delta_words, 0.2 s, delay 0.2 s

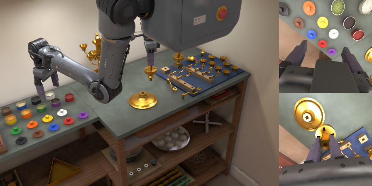R 31 707 1337, 0 100 1, -11 -1 99, 24. L -435 728 1134, 0 100 0, 36 0 93, 94. Base. Camera 898, -2 56 83, 100 3 0

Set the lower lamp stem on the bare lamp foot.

R left 18 down 3 near 64 tipnear 1 ccw 11 close 24 L right 0
